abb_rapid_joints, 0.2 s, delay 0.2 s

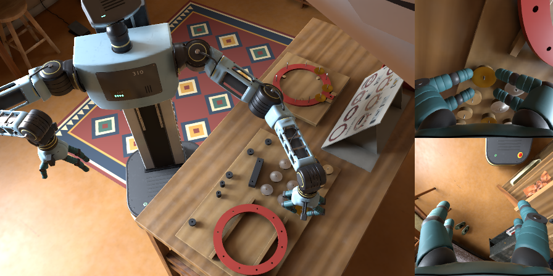R joints 89 72 -69 133 103 -104 -27, 356 -240 216, 0 0 -100, 0 100 0, 112, tips 19 -66 131, 19 66 131, -19 66 131, -19 -66 131. L joints 56 50 -43 52 62 -91 60, 552 496 24, 0 0 -100, -39 -92 0, 30, tips 19 23 109, 19 -23 109, -19 -23 109, -19 23 109. Torso joints 638. Base. Camera 1079 186 1248, -58 3 -81, 15 99 -7
T_ROB_R: MoveAbsJ [89.4,71.6,-69.4,132.7,103.2,-104.5,-27.4], vmax, fine, tool0;
T_ROB_R: g_MoveTo 111.7;
T_ROB_R: Set_thumb [18.6,-65.9,131.1];
T_ROB_R: Set_index [18.6,65.7,131.2];
T_ROB_R: Set_middle [-18.6,65.7,131.2];
T_ROB_R: Set_ring [-18.6,-65.7,131.2];
T_ROB_L: MoveAbsJ [55.8,50.2,-43.2,52.4,61.9,-90.5,60.3], vmax, fine, tool0;
T_ROB_L: g_MoveTo 30.4;
T_ROB_L: Set_thumb [18.6,23.4,109.4];
T_ROB_L: Set_index [18.6,-23.2,109.3];
T_ROB_L: Set_middle [-18.6,-22.9,109.0];
T_ROB_L: Set_ring [-18.6,23.0,108.9];
Set_torso [638.0];
Set_base [0.0,0.0,0.0];

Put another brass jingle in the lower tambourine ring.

T_ROB_R: Set_thumb [18.6,-65.8,131.2];
T_ROB_L: MoveAbsJ [55.1,49.5,-43.3,51.1,61.6,-89.0,59.7], vmax, fine, tool0;
T_ROB_L: g_MoveTo 30.6;
T_ROB_L: Set_thumb [18.6,23.5,109.4];
T_ROB_L: Set_index [18.6,-23.4,109.4];
T_ROB_L: Set_middle [-18.6,-22.8,108.9];
T_ROB_L: Set_ring [-18.6,22.7,109.7];
